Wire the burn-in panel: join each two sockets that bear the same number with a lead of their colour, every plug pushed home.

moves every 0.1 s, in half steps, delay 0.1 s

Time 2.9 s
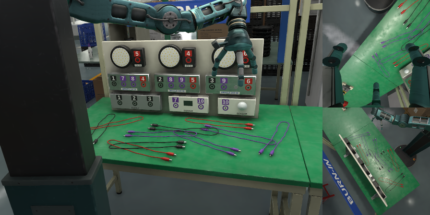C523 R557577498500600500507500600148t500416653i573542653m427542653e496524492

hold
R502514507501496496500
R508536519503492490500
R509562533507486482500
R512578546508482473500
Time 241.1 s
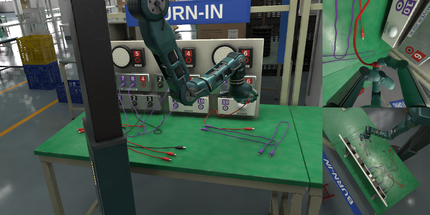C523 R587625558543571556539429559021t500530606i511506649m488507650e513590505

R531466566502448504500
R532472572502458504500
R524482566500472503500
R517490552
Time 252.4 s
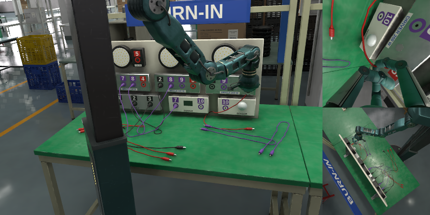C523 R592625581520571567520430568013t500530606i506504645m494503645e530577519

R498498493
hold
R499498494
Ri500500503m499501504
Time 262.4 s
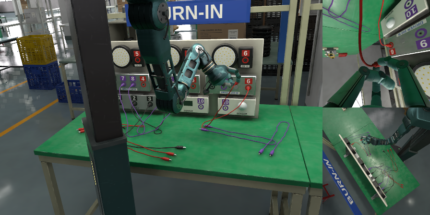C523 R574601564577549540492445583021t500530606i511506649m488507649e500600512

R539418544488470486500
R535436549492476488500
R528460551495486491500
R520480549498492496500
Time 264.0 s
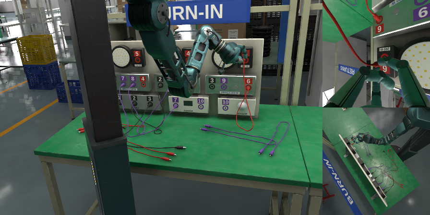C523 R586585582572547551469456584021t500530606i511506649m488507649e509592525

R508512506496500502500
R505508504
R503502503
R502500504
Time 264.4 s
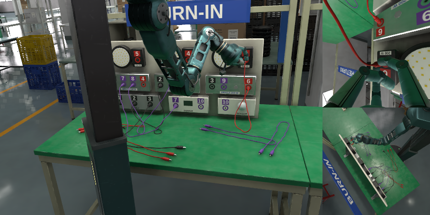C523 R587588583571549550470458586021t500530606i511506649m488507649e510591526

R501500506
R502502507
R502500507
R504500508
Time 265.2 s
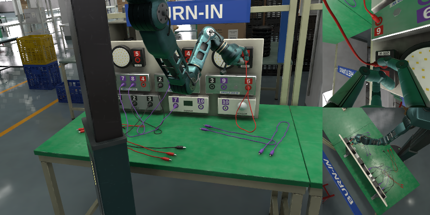C523 R588588586572549549470458586021t500530606i511506648m488507649e511590528

hold
hold
hold
hold
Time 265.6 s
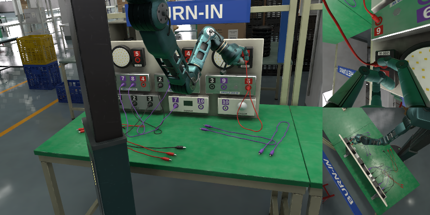C523 R588588586571550549470458586021t500530606i511506648m488507649e511590528

hold
hold
hold
hold
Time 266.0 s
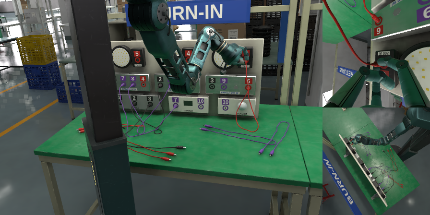C523 R588588586571550549470458586021t500530606i511506648m488507649e511590528

hold
hold
hold
R501500506
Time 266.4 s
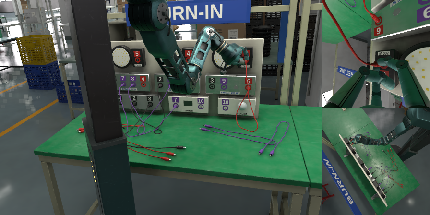C523 R588588586571550549470458586021t500530606i511506648m488507649e511590528

R502500507
R501500508
R502498510
hold
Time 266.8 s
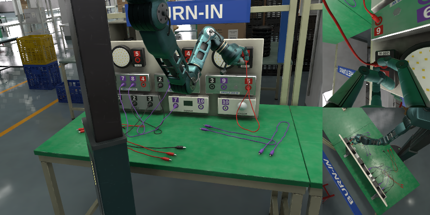C523 R588588586572550549470458586021t500530606i511506648m488507649e511590528

hold
hold
hold
hold
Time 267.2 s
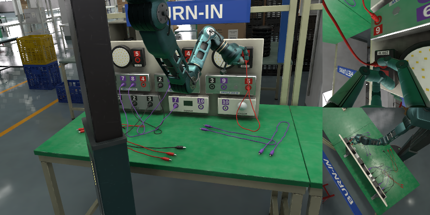C523 R588588587571549549470458586021t500530606i511506648m488507649e511589528

hold
hold
hold
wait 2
R499500504500504500500
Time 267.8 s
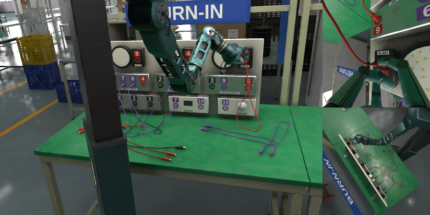C523 R588588587571549550470458586021t500530606i511506648m488507649e511589528

R497500503500510500500
R498500506
R502500510
R503500515500500500500
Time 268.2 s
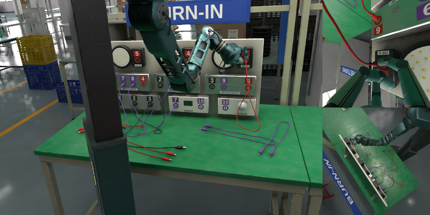C523 R588588587574550546474458587021t500530606i511506648m488507649e511589530

R507500521
R508502525
R509502527
R511502524
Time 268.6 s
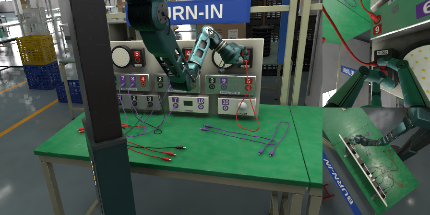C523 R588588588574550546474458587021t500530606i510506648m488507649e511588531

R511502522
hold
R508504509
hold
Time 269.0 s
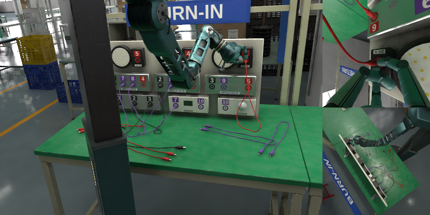C523 R589588591574549546474458587018t500530606i510506647m491505648e512586533

hold
R505504504
R503502503
R502502501
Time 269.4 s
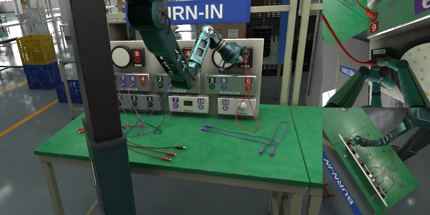C523 R589588591574549546474458587018t500530606i510506647m491505648e512587533

R500500500
hold
R500500497
hold
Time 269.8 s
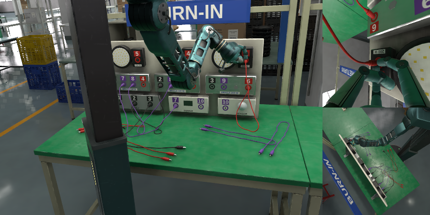C523 R589588591574549546474458587018t500530606i510506647m491505648e512587532

hold
Ri497498496m502499497
Ri511506498m489506498
hold
Ri512507499m488507499
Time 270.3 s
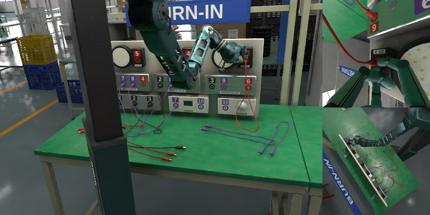C523 R589588591574550546474458587020t500530606i511506646m489506646e512587532

Ri503501502m493504503
R500500503i497498504m497502506
Ri489494502m507496503
Ri489494502m511494502
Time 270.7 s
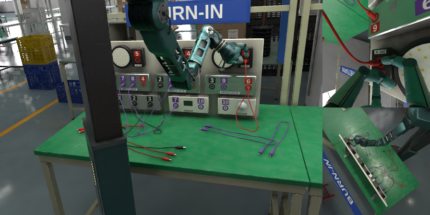C523 R589588590574549546474458587032t500530606i518510648m481511648e512587532

Ri495497500m511494501
Ri502501500m510494499
Ri507504498m504498498
Ri510506497m498501496
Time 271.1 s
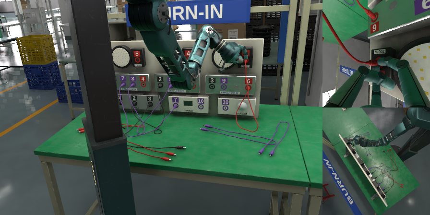C523 R589587591574549546474458587020t500530606i512507648m491505650e512587532

Ri511506497m489506498
R500502497i510506500m489506498
R496500492i506504504m492505500
R494500488i498499505m499501501
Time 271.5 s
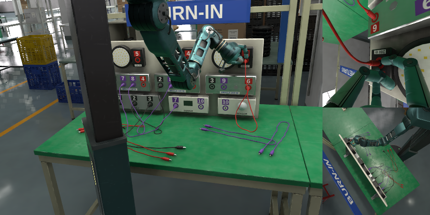C523 R589588590574550546474458587034t500530606i522513645m482510647e512587532

R497500485i489494502m503498501
R497500488i491495503m504497503
Rm504498504
Ri498499502
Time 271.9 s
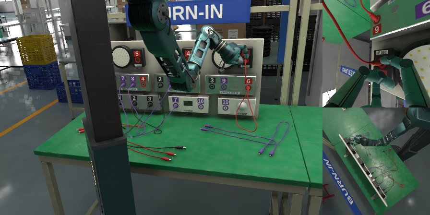C523 R588588588574550546474458587029t500530606i516509649m483510648e511588530

Ri499499502m502499502
Ri502501501m499501501
Ri507504501m493504501
hold
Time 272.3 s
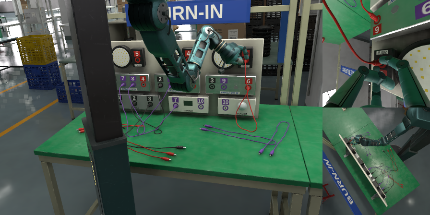C523 R588588588574550546474458587027t500530606i516509652m485509652e511588530

hold
hold
hold
hold
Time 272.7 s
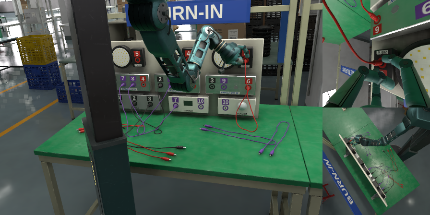C523 R588588588574550546474458587036t500530606i521512653m479512653e511588530

hold
hold
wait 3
R500502490501498498500
R499504482504496498500
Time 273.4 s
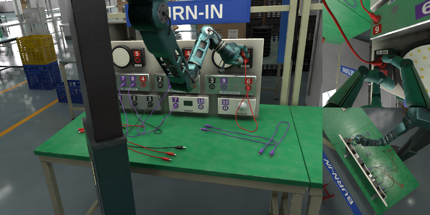C523 R588588587574549546474458587037t500530606i522512653m478512653e511589529

R499506476506494499500
R497506475506494499500
R498508478504496498500
R498506480504496498500
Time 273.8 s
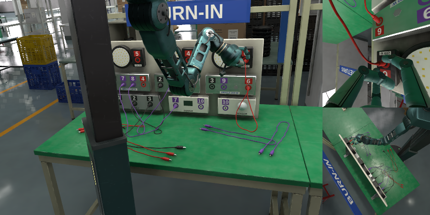C523 R588589583572547550470455584037t500530606i522512653m478512653e510592525

R497504488
hold
hold
hold
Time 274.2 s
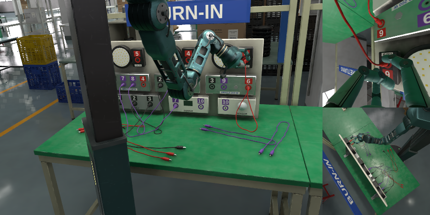C523 R587590581572546553468454583037t500530606i522512653m478512653e508594522

Ri485491497m515491497
Ri478488489m522487489
Ri478488488m522487488
Ri483490488m517490488
Rm515491489
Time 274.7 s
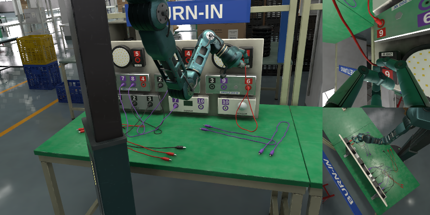C523 R587590581572546553468454583015t500530606i508504648m492505648e509594522

Rm520488484
hold
Rm520488483
hold
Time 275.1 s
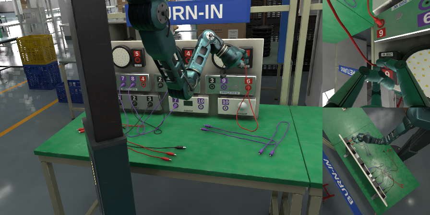C523 R587590581572546553468454583015t500530606i507504647m493504648e509594522

hold
R501496498
R502494504
R504496511
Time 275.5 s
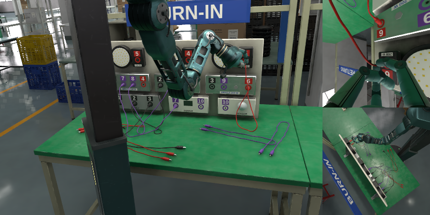C523 R588589581572546552469454583015t500530606i507504647m493504648e509593522

R505496519i481489485
R507498526i481489485
R508500532
R508502537
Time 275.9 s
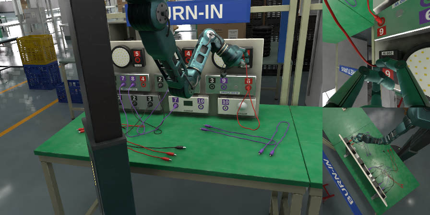C523 R588589582572546551470454584014t500530606i507504646m493504646e510592524

R509502540
R508502537i481489486
hold
hold
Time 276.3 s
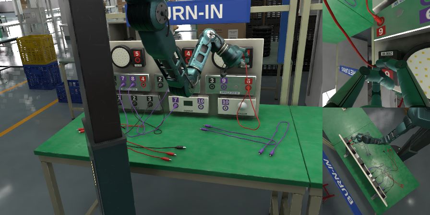C523 R588589583572546551470455584014t500530606i507504645m493504646e510592525

R507500533
R504500524
R500500510
R499500502
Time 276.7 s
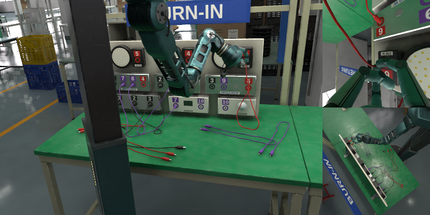C523 R588589583572546552469454583014t500530606i507504645m493504646e510592524

R497500495
R497498495
R499498494
hold
